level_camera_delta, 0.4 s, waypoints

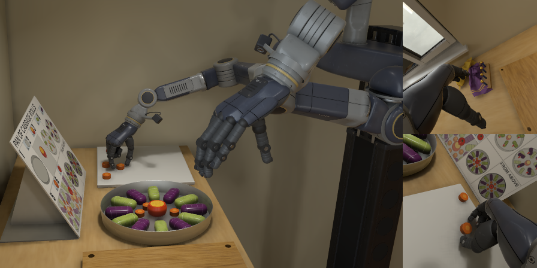R -237 645 1541, 0 100 1, -76 0 -65, 23, tips 15 21 124, 15 74 125, 6 43 74, -10 40 66, -21 39 60. L 69 288 725, 0 100 0, 91 0 42, 96, tips 15 12 123, 21 -106 124, 4 -106 125, -13 -107 122, -28 -104 102. Base. Camera 675, 2 32 95, 100 -5 0

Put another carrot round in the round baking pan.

R500500500500500500494t500504500i500496500m500500500r500500500l500500500 L500500500500500500500 B500500500
